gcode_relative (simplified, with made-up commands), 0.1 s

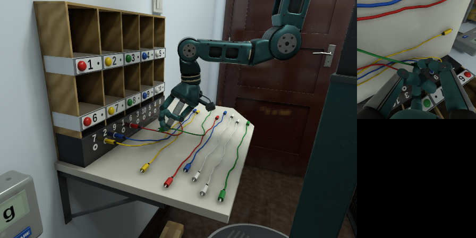R 314 241 70, 20 49 -85, 35 77 53, 19, tips 0 29 106, 10 6 149, -11 6 151. Base. Camera -150 751 353, 60 -72 -35, -76 -65 4

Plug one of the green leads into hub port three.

G91 G1 X11.9 Y-6.4 Z1.0 A-0.3 B1.1 C-7.6 S18.0
